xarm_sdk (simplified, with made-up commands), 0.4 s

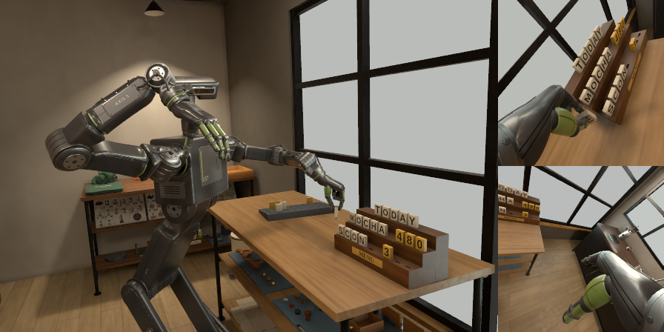R 304 -387 466, 0 0 -100, 100 0 0, 96, tips 15 -12 123, 21 106 124, 4 106 125, -13 107 122, -28 104 102. L 514 270 160, 6 0 -100, -99 -12 -5, 0, tips 15 -38 124, 16 -59 125, 7 -45 63, -10 -43 55, -22 -42 51. Base. Camera 766 -1180 566, -39 91 -15, 92 39 -6
right.set_servo_cartesian([303.9, -386.9, 465.8, -180.0, 0.0, 90.0])
right.set_gripper_position(850)
right.move_thumb(15.0, -12.1, 123.1)
right.move_index(21.1, 105.7, 124.2)
right.move_middle(4.0, 106.3, 125.3)
right.move_ring(-12.5, 106.7, 121.6)
right.move_little(-28.1, 104.4, 102.2)
left.set_servo_cartesian([514.0, 270.5, 160.2, -176.9, -0.4, -83.0])
left.set_gripper_position(0)
left.move_thumb(14.7, -37.6, 124.5)
left.move_index(15.6, -59.2, 125.2)
left.move_middle(6.8, -44.7, 62.7)
left.move_ring(-10.4, -43.0, 55.4)
left.move_little(-22.2, -41.8, 50.5)
base.move(0.0, 0.0, 0.0)

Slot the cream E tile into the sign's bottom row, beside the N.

right.set_servo_cartesian([304.0, -388.5, 465.4, -180.0, 0.0, 90.0])
right.move_thumb(14.9, -12.0, 123.1)
left.set_servo_cartesian([607.7, 166.7, 160.5, -176.3, 0.0, -66.3])
left.move_thumb(17.0, -52.4, 119.3)
left.move_index(17.6, -45.4, 120.4)
left.move_middle(6.8, -44.8, 63.3)
left.move_ring(-10.7, -43.3, 55.3)
left.move_little(-21.8, -41.7, 50.4)
base.move(0.0, -0.1, 0.0)
